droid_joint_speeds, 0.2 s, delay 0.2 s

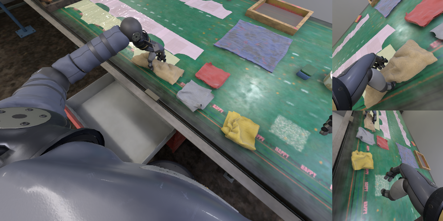R joints 118 103 -105 130 101 -67 -13, 368 -348 1002, 0 0 -100, 77 64 0, 31, tips 15 24 124, 24 69 126, 6 70 125, -10 40 66, -21 39 59. L joints 44 50 -42 103 55 -73 17, 562 259 869, -8 4 -100, -93 35 9, 62, tips 16 -14 124, 21 -100 126, 4 -82 125, -12 -86 122, -27 -88 109. Torso joints 655. Base. Head 22 62. Camera 109 24 1347, 43 18 -88, 38 -93 0

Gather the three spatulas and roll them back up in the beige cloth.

[0.00, 0.00, 0.00, 0.00, 0.00, 0.00, 0.00, 0.68, 0.000, 0.000, 0.000, 0.000, 0.000, 0.000, 0.000, 0.000, 0.000, 0.000, 0.000, 0.000, 0.000, 0.000, 0.000, 0.00, 0.00, 0.00, 0.00, 0.00, 0.00, 0.00, 0.54, 0.000, 0.000, 0.000, 0.000, 0.000, 0.000, 0.000, 0.000, 0.000, 0.000, 0.007, 0.000, -0.001, 0.005, -0.001, 0.000, 0.000, 0.000, 0.00, 0.00, 0.00]
